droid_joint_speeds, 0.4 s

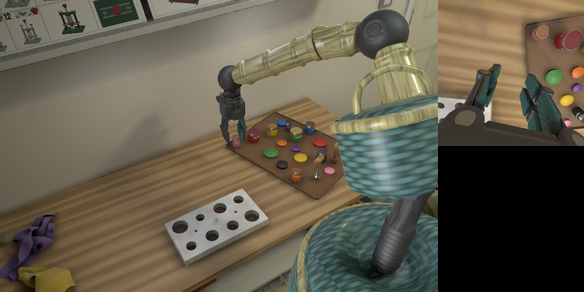R joints 134 8 37 87 -35 -61 42, 798 4 158, -1 0 -100, 0 -100 0, 47. Torso joints 518. Camera -194 346 949, 75 -21 -63, -32 -94 -7

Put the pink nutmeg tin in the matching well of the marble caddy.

[-0.32, -0.03, -0.09, -0.49, 0.00, -0.09, -0.28, 0.58, 0.000]
